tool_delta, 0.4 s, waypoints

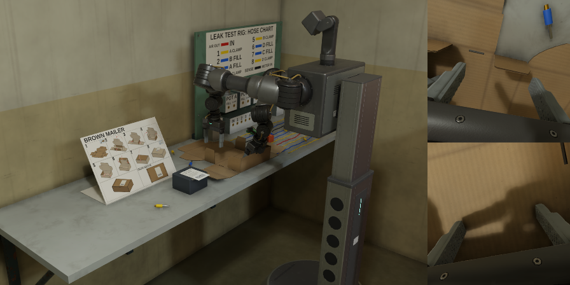R 193 904 2227, -30 91 28, 67 0 74, 100. L 5 803 2202, 0 100 0, -74 0 67, 90. Base. Camera 1721, 0 34 94, 100 -1 0

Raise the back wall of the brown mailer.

R496499513498501499501 L501533553500500500500 B500500500
